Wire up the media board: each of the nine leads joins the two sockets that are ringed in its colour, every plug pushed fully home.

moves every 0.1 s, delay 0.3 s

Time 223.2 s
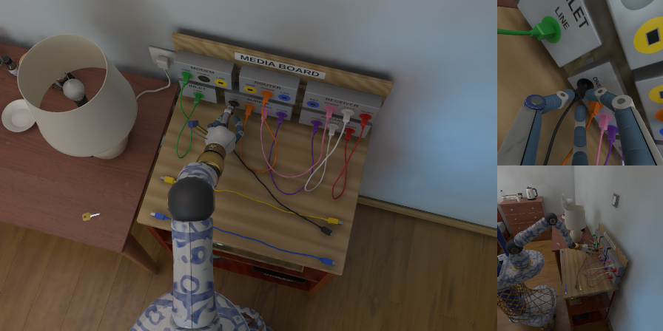C571 R490851411524541588589454498020t500482646i515509646m484509646e475752321

R500500502t500501499i499499499m502499499
R502499504t500504498i494497497m506497497
R503498506t500505497i494496496m507496496
R503497506t500505498m506496497
R503496508i497498499
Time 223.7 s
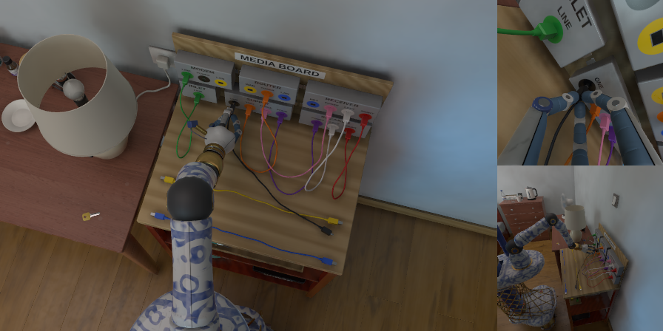C571 R490851412524541588589453498007t500489647i510506646m489506647e474753321

R503497510i499500500
R504498511m507498497
R505498512i499499499
R505499513
R504499513
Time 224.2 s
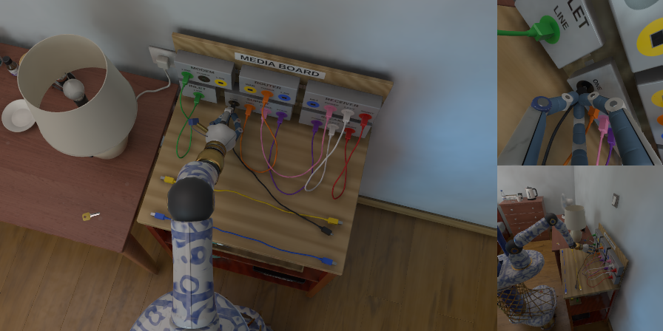C571 R490851413523542588589454499004t500489646i505503644m488504646e475753321

R505500514
hold
hold
R504501508t500503499i499499500m506497498
R502501503t500501500m502499500
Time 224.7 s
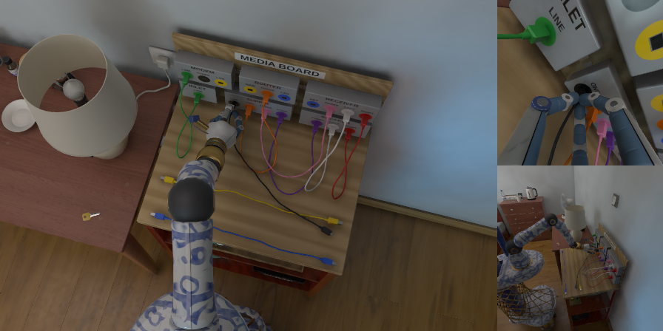C571 R491850415523542588589454499004t500490645i505504643m488506646e475753321

R501501499t500499500i501500500m499500500
R500501496t500499500i501501500m499501500
R500500494t500498500i502501500m498501500
R499497493t500498500i502502500m497502500
R498493492t500495500i506504500m495503500
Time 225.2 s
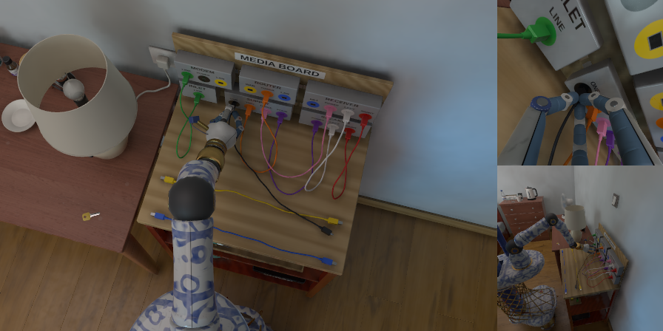C571 R491850414524541588589454498006t500489645i506504644m488506646e475753321

R497490491t500494500i508504501m497502500
R497488488t500495501i508504503m498502501
R496488485t500497501
R495490484i504502502
R495492484
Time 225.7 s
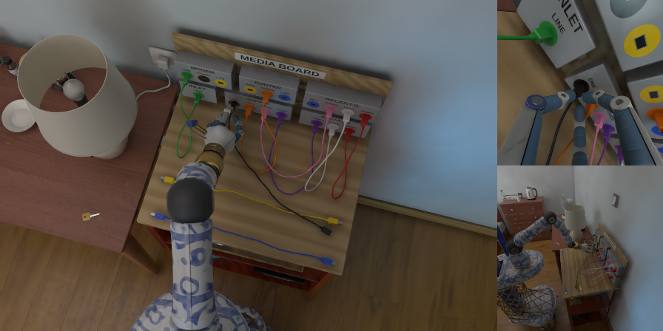C571 R490847410524541588589454498018t500482646i512508644m484509646e475749319

R497495490
R499498496
hold
hold
R494490483502509501500
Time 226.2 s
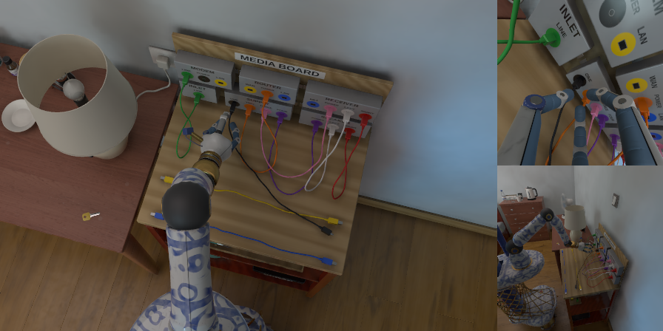C571 R488843403524541588589454498023t500481646i517510647m483510647e474743315

R489480465503519502500e468481483
R489473453503525502500
R497471451503528502500
R511473452503529502500
R522478453502530502500
R534484457501530503500
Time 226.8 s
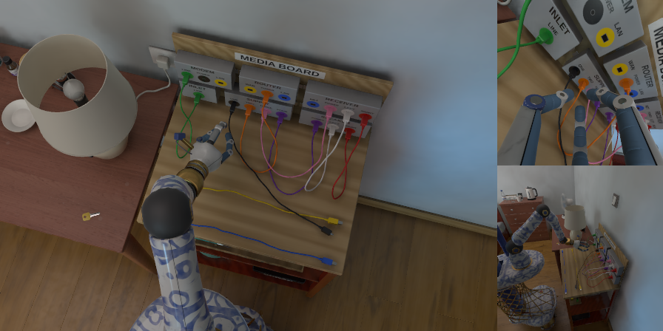C571 R485836391541539582587456477024t500481646i517510647m483510647e464736309

R543489461501530503500
R550493465500530504500
R552495469500529504500
R553495471499529505500
R554495473499529506500
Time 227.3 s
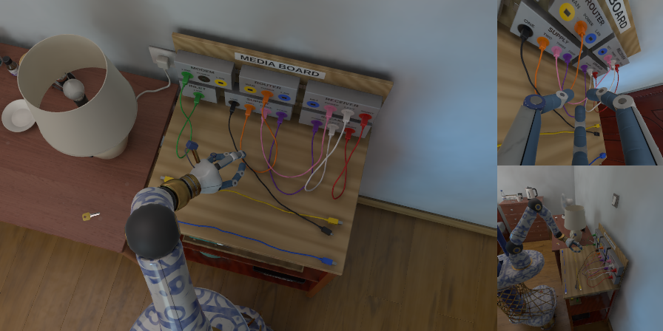C571 R500826367575539553566462435024t500481646i517510647m483510647e462728300

R555495474499528506500
R555495475499528507500
R554494476500528508500
R553495476500527508500
R551499475500525508500
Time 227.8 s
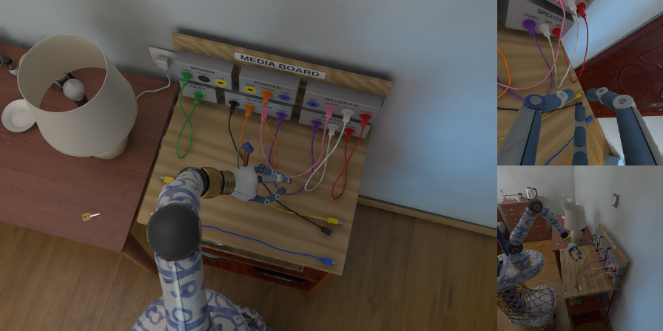C571 R528823350587548510529466411024t500481646i517510647m483510647e473726300

R546505476501523507500
R534516481501518505500
R521528488501511504500
R510538494500505502500
R503543498
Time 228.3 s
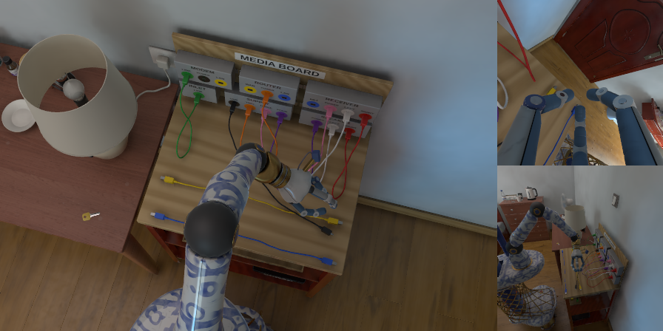C571 R555823337574560470489467406024t500481646i517510647m483510647e488728301

R499543500
R499540500
R500533500
R500525500
R499513500
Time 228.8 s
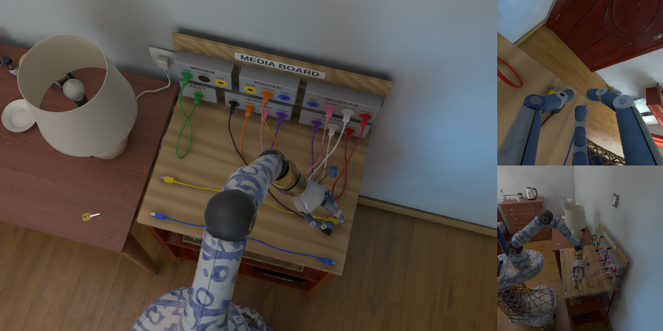C571 R560840333568562462480467408024t500481646i517510647m483510647e495740311

R499504500
hold
hold
R493503496501499500500
R488508493
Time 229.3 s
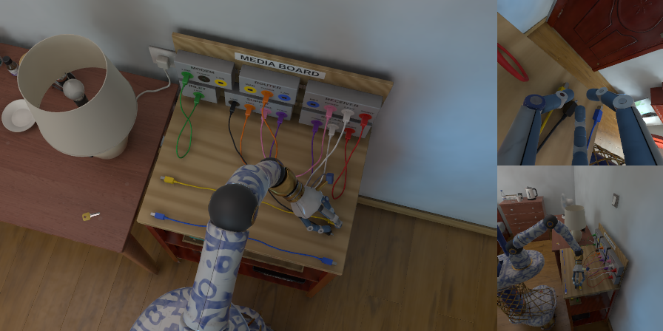C571 R560854333569562463480467408024t500481646i517510647m483510647e496748316

R490510494500499500500
R496510495
R499509497
R499508498
R500507499
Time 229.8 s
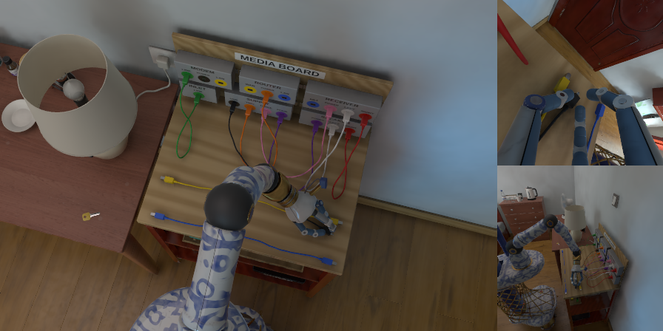C571 R557857331569563464482467407024t500481646i517510647m483510647e494748316

R500506499
hold
hold
Rm499500500
hold
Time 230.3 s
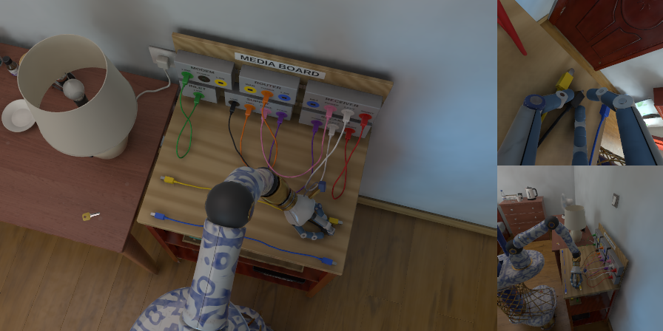C571 R556861330569563464482467407023t500481646i517510647m484510647e494750318

R500500500
R500501500
R500502500
R500503500
R500500500m497500501
Rt500499500
Rm496499501
hold
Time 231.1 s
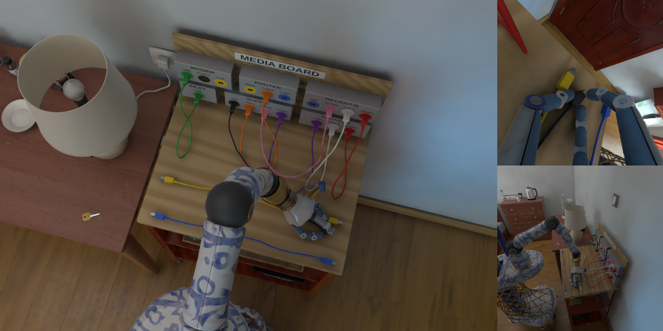C571 R556861330569563464482467407022t500481646i517510647m485511646e494751318

Rm496499501
hold
Rt500501500i498499500m498498501
Rt500505500i495497500m502497501
R500501500m503497501
R501502500t500502500i499499500m501499500
Rt500503498i495497497m504496497
Rt500507497i491494495m508493495
Rt500509496i489493494m510492494
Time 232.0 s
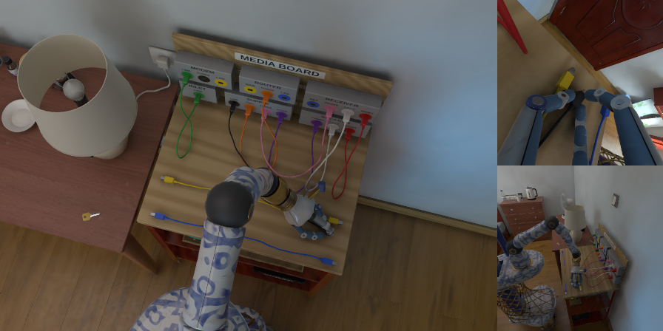C571 R556861330569563464482467407017t500483646i514508647m486509647e494751318

Rt500505498i496498498m505495497
Rm505494497
Rt500506497i497499498m507493495
R500492500t500507497i496498498m509492495
R500480499
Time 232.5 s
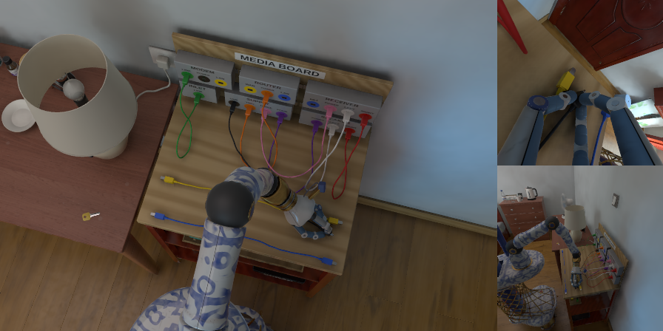C571 R556861330569563464482467407008t500486646i506503643m489509645e494751318

R500467499m508491495
R500458500
R500452500
R500450499500500500500t500509496i496498498m510490494
R498451502500499500500t500510495i495497497m511489492
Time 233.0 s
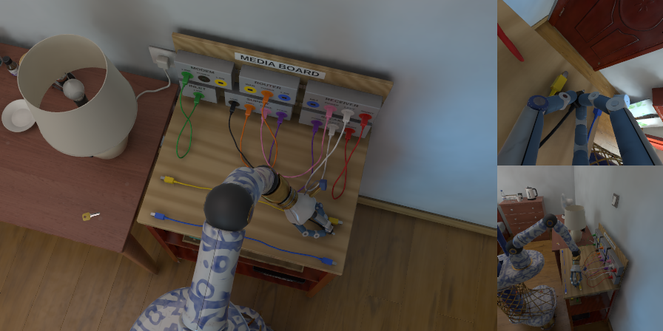C571 R556854330569563464482467407007t500486646i505503642m489508646e494745315

R494453506499497499500t500512494i493496496m513488491
R483459514499493497500i494496496
R472466523499488495500
R463473531499484494500i495497497
R459477535499481493500
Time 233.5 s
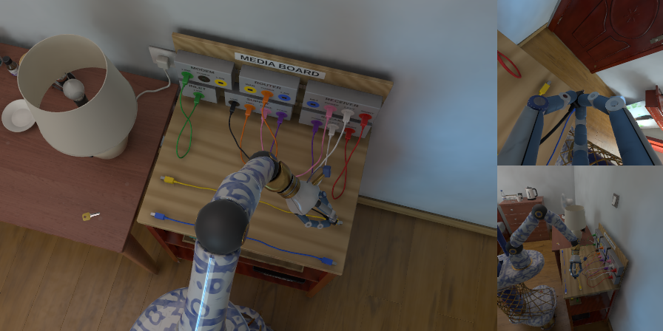C571 R555828331570563466484468407006t500486646i504502642m489508646e491729302

R457480537499478493500
R456481537499475493500m513487491
R455484536500474493500t500510495i497498498m511488492
R455486536501473493500t500508496i500499500m508489494
R454489537501473494500t500510495i498499499m510488492
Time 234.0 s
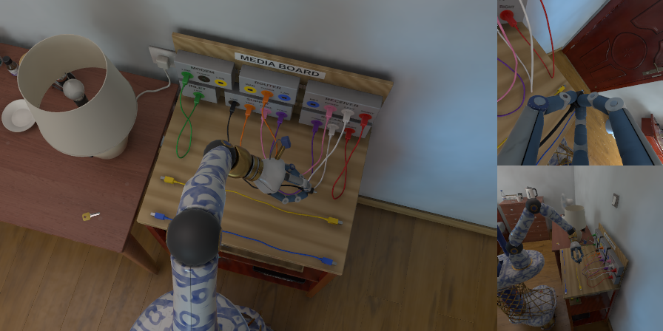C571 R536814347583554490510467406006t500486646i504502642m489508646e479723296

R453492537501473496500t499511494i497498498m512487491
R453496536500473497500t499512494i496497497m513486490
R454501536500473498500t499512494
R455509535500473499500t499512494
R457515534499473500500
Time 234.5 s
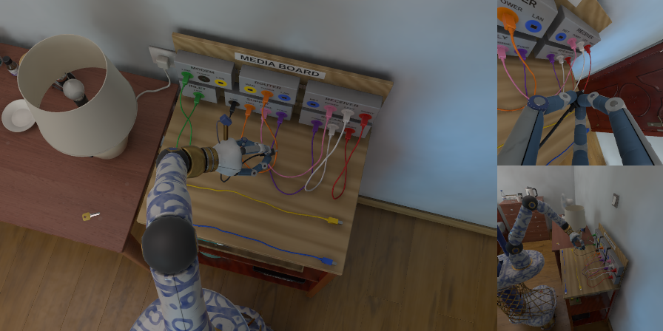C571 R512806368584545532549464421006t500486646i504502642m488507646e470721292

R458519532498472501500
R460520532497472501500t499512494i497498499
R462520533496472501500
R464519536495473501500
R473517538495475501500
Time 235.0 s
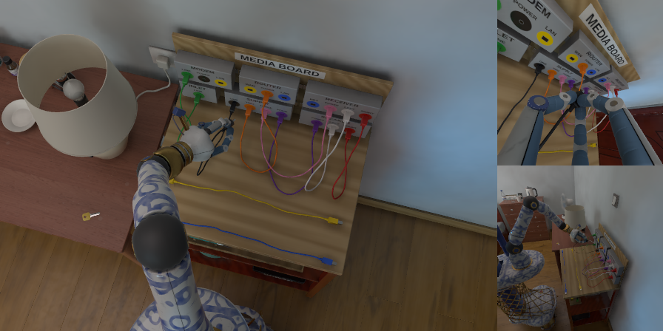C571 R487811388560544567580462454006t500486646i504502642m488507646e466723295

R484514540495479501500
R495509535497486501500t499513493i498499498m513485489
R502504527498493501500
R504501516499497501500
Rt499511494i500500501m511487491
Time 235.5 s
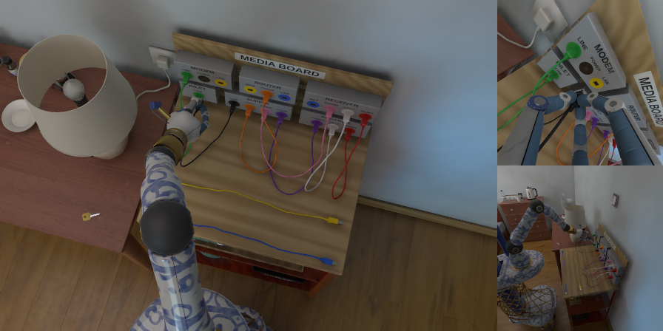C571 R470820405528550582592460493006t500486646i504502642m488507646e468729303

Rt499508496i504502503m508489494
Rt499508496m509489493
Rt499509495i503501501
Rt499507497i497499498m508492495
Rt500505498i498500499m506493496
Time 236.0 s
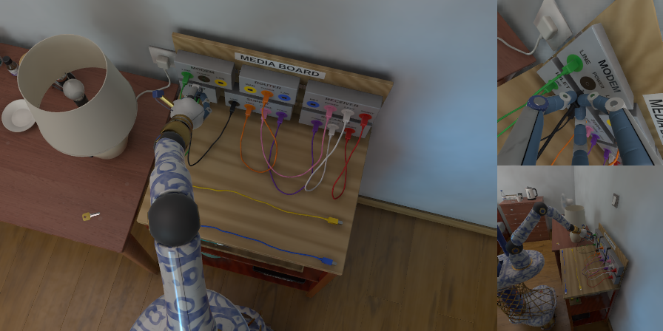C571 R469822415519553583592461504006t500486645i505502643m488507646e470732306

Ri499500499m505493496
Ri502501501m504492496
Ri500500499m505493496
hold
hold
